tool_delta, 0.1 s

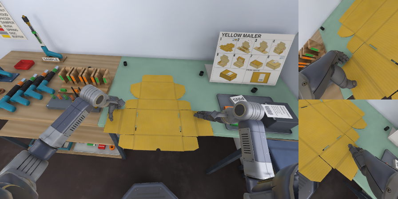R 277 615 299, -13 94 -31, -19 28 94, 28, tips 55 104 74, 26 141 101, 4 154 102, -17 145 97, -39 120 88. L -185 617 399, -4 98 -18, -21 -19 -96, 74, tips 15 -2 124, 21 -91 125, 4 -92 125, -12 -93 122, -27 -93 108. Base. Camera 1399, 0 78 62, 100 0 0

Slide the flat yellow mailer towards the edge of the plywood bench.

R503493503501500500499t500500500i500503496m500498502r500500500l500502497 L500508502499500500499t500500500i500500500m500500500r500500500l500500500
